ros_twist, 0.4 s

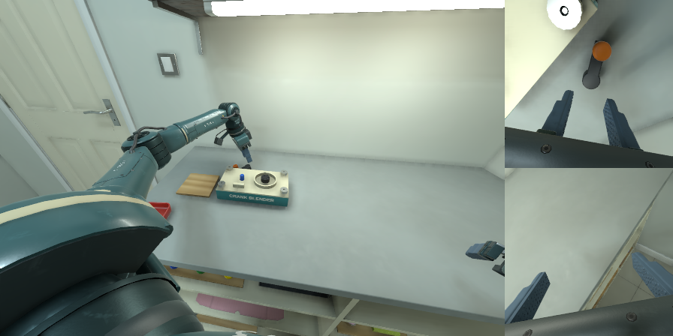R 451 -203 153, 69 -18 -70, -26 -96 -1, 110. L 582 469 73, 27 -16 -95, 50 87 0, 41. Base. Head 39 34. Camera 99 56 439, 65 52 -56, 62 -78 0

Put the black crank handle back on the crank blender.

right_twist: {linear: {x: 0.000, y: 0.000, z: 0.000}, angular: {x: 0.00, y: 0.00, z: 0.00}}
right_gripper: {position: 0.110}
left_twist: {linear: {x: -0.005, y: 0.004, z: -0.009}, angular: {x: 0.00, y: 0.00, z: -0.01}}
left_gripper: {position: 0.041}
cmd_vel: {linear: {x: 0.000, y: 0.000}, angular: {z: 0.000}}
head: {pan: 0.00, tilt: 0.00}
